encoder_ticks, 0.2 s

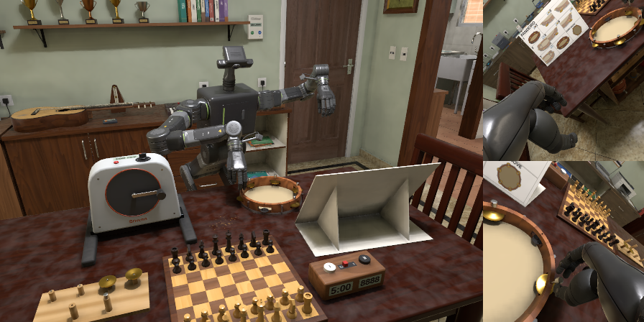R joints 88 48 -76 115 47 -95 85, 535 -221 844, 0 0 -100, 91 -41 0, 17, tips 15 31 124, 24 62 126, 6 63 125, -10 40 64, -22 40 58. L joints 110 100 -64 124 108 -83 3, 344 383 1010, 0 0 -100, -91 42 0, 52, tips 15 -14 124, 21 -80 126, 4 -80 125, -13 -81 122, -28 -83 109. Torso joints 176. Base. Camera 1568 -837 1450, -79 47 -38, 52 85 -2
3045,2599,1181,3351,2585,963,3011,17,15,31,124,24,62,126,6,63,125,-10,40,64,-22,40,58,3301,3187,1316,3459,3275,1106,2087,52,15,-14,124,21,-80,126,4,-80,125,-13,-81,122,-28,-83,109,176,0,0,2048

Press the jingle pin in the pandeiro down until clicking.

3052,2596,1186,3352,2592,954,3009,17,15,30,124,23,62,126,6,63,125,-10,41,66,-22,40,59,3301,3187,1316,3459,3275,1106,2087,52,15,-13,124,21,-80,126,4,-80,125,-13,-81,122,-28,-83,109,176,0,0,2048
